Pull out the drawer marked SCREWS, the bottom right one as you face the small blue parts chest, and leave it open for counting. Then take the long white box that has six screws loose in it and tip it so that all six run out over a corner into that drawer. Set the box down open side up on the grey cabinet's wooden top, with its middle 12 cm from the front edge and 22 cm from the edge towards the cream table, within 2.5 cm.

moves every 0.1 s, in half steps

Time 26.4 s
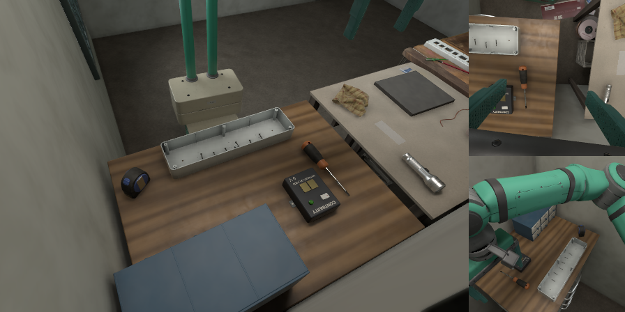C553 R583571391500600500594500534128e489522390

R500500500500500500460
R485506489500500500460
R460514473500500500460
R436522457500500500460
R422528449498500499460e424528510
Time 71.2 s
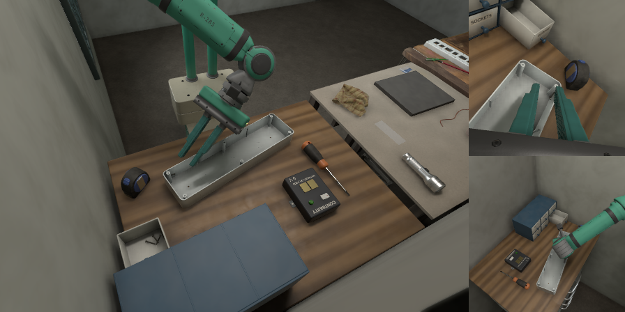C553 R479634344445566449419470550025e443534407

R499498496524472510500e473502521
R499498498524472510500e475502520
R499500498524474510500
R499502498524474510500
R497502497524472510500e483500516
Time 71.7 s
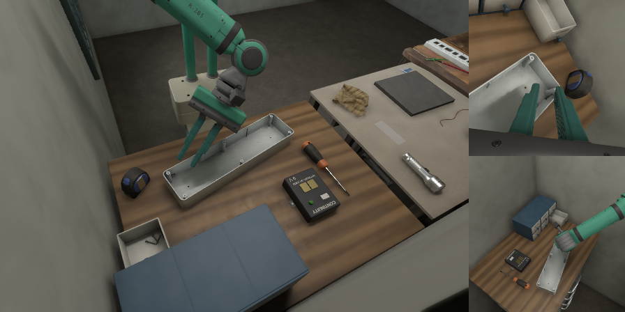C553 R479634343451572452413455520025e439531411

R497504497526472510500e478510516
R497506497526472510500
R499506498524474510500
R498508499524474510500e498492506
R498508499524472510500e485516508
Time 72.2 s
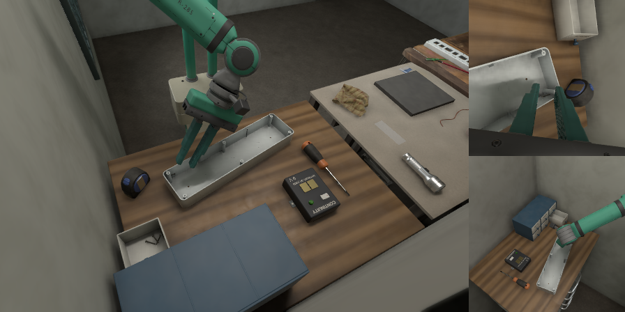C553 R478636343456579458417446486025e437530414

R496510501524472510500e488514507
R498510501524474510500e500498500
R498512501524474510500
R496514501524474510500
R493526502520478508500
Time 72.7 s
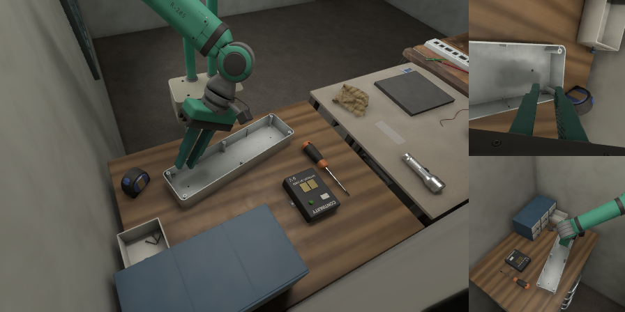C553 R477639343458584465429446455025e436531414

R491540503515484507500
R488550505510490503500
R489546503
R494528500
R499510502
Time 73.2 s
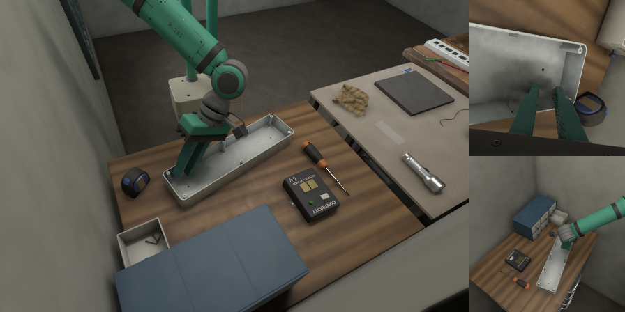C553 R475649344458585468433447448025e436537412

hold
R500500500
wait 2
R494500500504500493500
R489502501508500488500
R491506501
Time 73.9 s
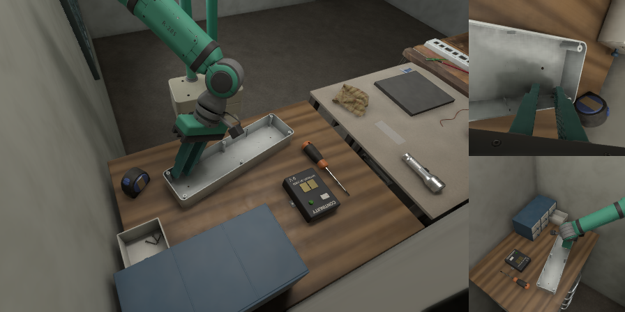C553 R473649344462587470431451446025e434537414

R498510499503500497500
R500510500
R500508500
hold
hold
R500506500504500495500
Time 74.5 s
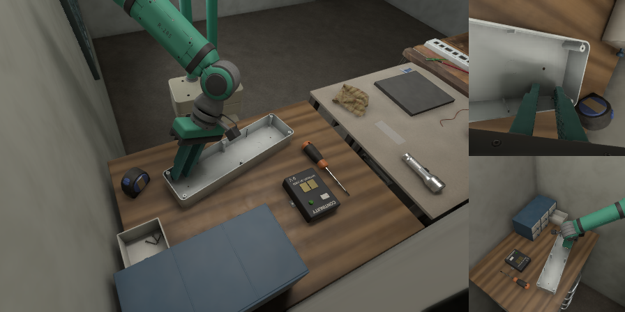C553 R473651344463588471430453446024e433538415

R499508498507500490500
hold
hold
hold
R503506503500500500490
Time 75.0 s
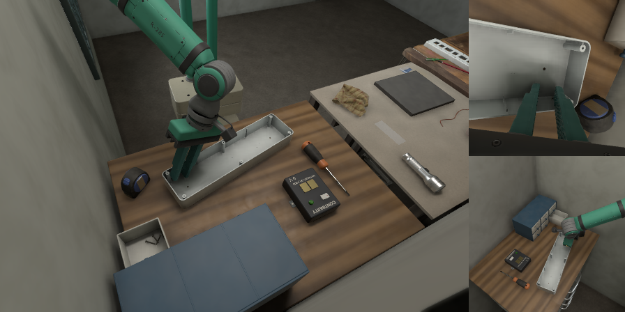C553 R473651344467591474428458444024e432538416

R505508504
hold
hold
R504504501501500498500
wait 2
R508496502
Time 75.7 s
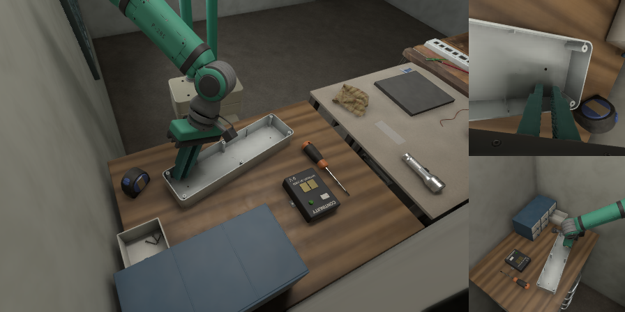C553 R473652344467591474428458444014e432539416

R515488507
R522484511
R527488515e513486491
R520494510
R507498504
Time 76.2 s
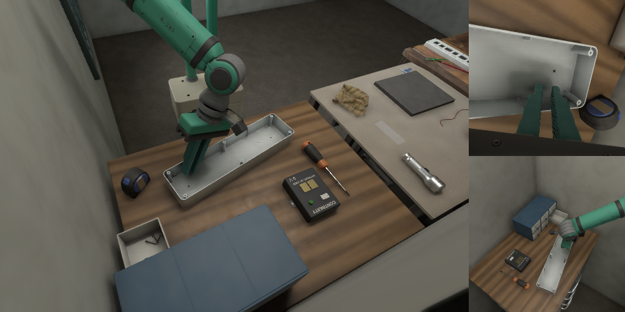C553 R478649347467591474428458444014e434536415

hold
hold
R499474498500504500516
R497450495501508498500
R495452496500518494500
R492472498499528491500
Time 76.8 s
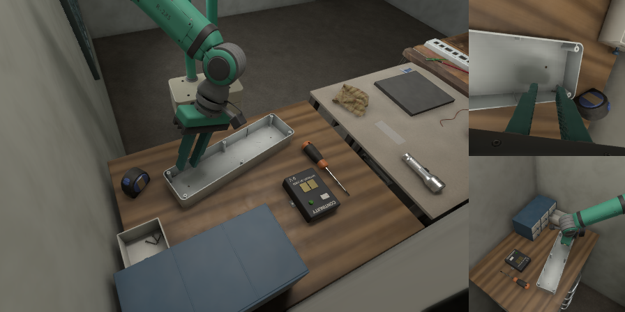C553 R478642346468592476424460449030e433532416

R492482498499534489500
R492486500499536489500
R492488500499536489500
R491490501499536489500e497498503
R490490499499536489500
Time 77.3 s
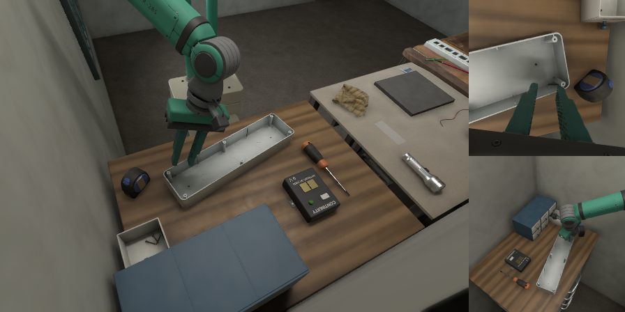C553 R475638346471595485408468478030e432533418

R492492500499534489500
R492494500499534489500
R494494500499534489500
R492496500499536491500
R492498500499536491500
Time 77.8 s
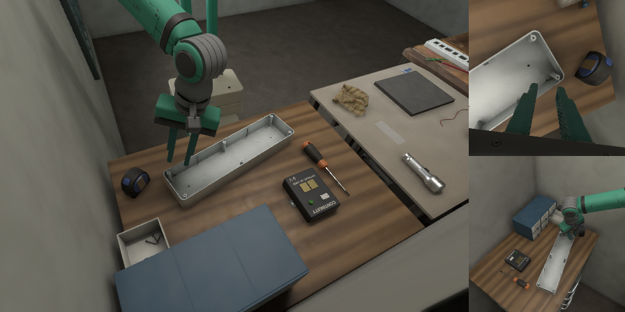C553 R473636346477597493403477509030e430535419

R494498500499536489500e491504508
R494500500499534489500e491504508
R494500498499534489500e491508508
R496502499499536489500e489510509
R496502499497536489500
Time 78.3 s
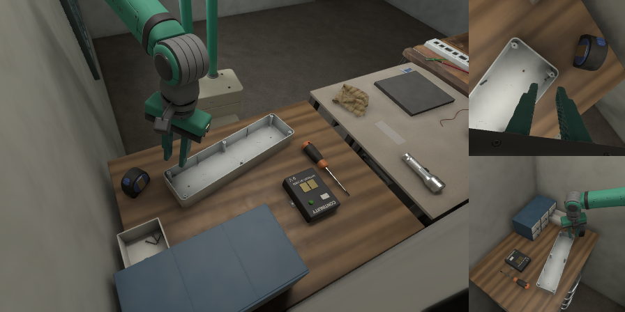C553 R472636346485599498409487540030e427537421

R498504501497534489500
R498504501499534489500
R499506498499536489500
R499506498499536489500e491508508
R498508499499534489500
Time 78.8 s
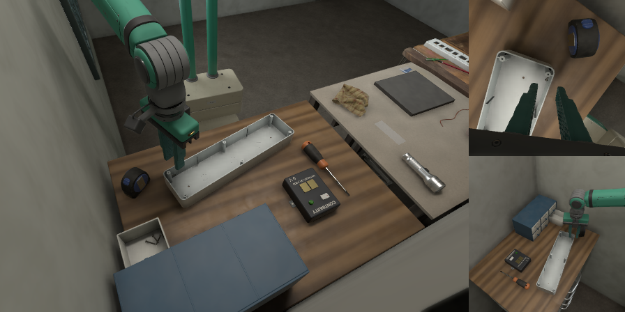C553 R471638346495600500427496568030e424541424

R498520499499528491500
R499536498498522493500
R501546498499512496500
R498548499e500524494
R500532500e502512494
